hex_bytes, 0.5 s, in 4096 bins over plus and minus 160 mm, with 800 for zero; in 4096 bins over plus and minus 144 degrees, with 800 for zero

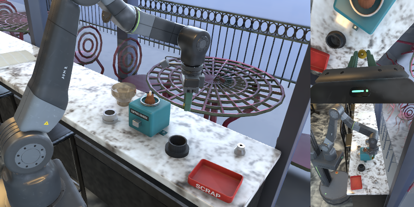R 130 466 825, 0 100 0, 2 0 100, 26. Camera 574, 2 49 87, 100 -4 0

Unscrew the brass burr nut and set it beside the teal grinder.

6757D0B908048058D7FFF
